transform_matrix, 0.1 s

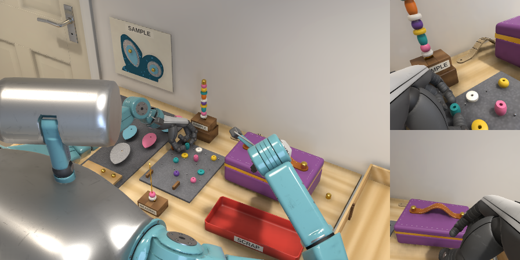R 513 -216 221, 17 47 -87, 94 -34 0, 13, tips 15 27 124, 16 67 126, 6 44 74. L 688 106 12, -9 -50 -86, -98 19 0, 10, tips 18 -29 107, 18 -65 108, 6 -44 74. Base. Camera -341 -551 1026, 68 41 -61, 52 -85 0
right matrix: 0.294 0.940 0.173 0.513 0.814 -0.341 0.470 -0.216 0.501 0.002 -0.865 0.221; gripper: 0.013; thumb: 0.015 0.027 0.124; index: 0.016 0.067 0.126; middle: 0.006 0.044 0.074
left matrix: -0.167 -0.981 -0.094 0.688 -0.846 0.191 -0.498 0.106 0.506 -0.004 -0.862 0.012; gripper: 0.010; thumb: 0.018 -0.029 0.107; index: 0.018 -0.065 0.108; middle: 0.006 -0.044 0.074
base: 0.000 0.000 0.000

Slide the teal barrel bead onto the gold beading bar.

right index: 0.015 0.067 0.126
left matrix: -0.167 -0.982 -0.093 0.688 -0.846 0.191 -0.498 0.106 0.507 -0.004 -0.862 0.007
